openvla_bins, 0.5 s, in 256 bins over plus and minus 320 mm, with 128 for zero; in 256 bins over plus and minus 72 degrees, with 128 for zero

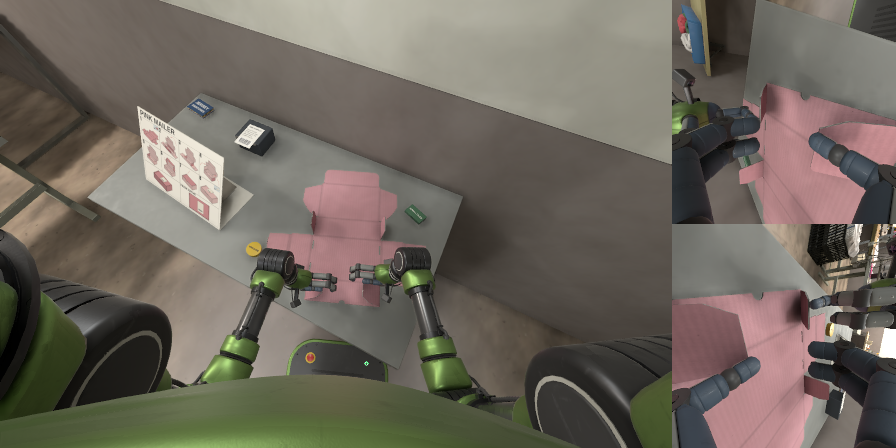R 66 175 915, -78 22 59, -62 -41 -67, 46, tips 0 -32 129, 12 31 130, -12 31 130. L -23 201 899, 78 35 52, -62 31 72, 47, tips 0 33 129, 12 -31 130, -12 -31 130. Base. Camera 970, 0 -46 -89

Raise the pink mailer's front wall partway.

95 116 135 168 125 92 93 128 128 128 128 128 128 128 128 128 117 141 128 128 126 129 93 128 128 128 128 128 128 128 128 128 128 128 128
